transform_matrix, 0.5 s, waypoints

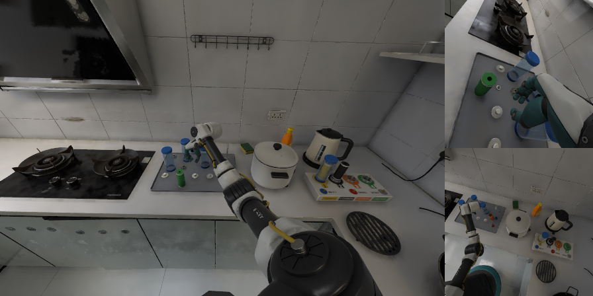R 617 -417 933, 1 -1 -100, 94 35 1, 17, tips 16 32 123, 23 64 125, 6 64 124, -10 40 65, -21 40 59. Base. Head -45 34. Camera 73 -68 1465, 56 -59 -58, -71 -71 2
matrix: -0.351 0.936 0.008 0.617 0.936 0.351 -0.007 -0.417 -0.009 0.005 -1.000 0.933; gripper: 0.017; thumb: 0.016 0.032 0.123; index: 0.023 0.064 0.125; middle: 0.006 0.064 0.124; ring: -0.010 0.040 0.065; little: -0.021 0.040 0.059
base: 0.000 0.000 0.000
head: -0.787 0.591

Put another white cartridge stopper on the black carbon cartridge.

matrix: -0.322 0.947 0.000 0.618 0.947 0.322 -0.001 -0.416 -0.001 0.000 -1.000 0.831; gripper: 0.022; thumb: 0.015 0.028 0.124; index: 0.023 0.066 0.126; middle: 0.006 0.066 0.125; ring: -0.010 0.040 0.066; little: -0.021 0.040 0.060
head: -0.786 0.592
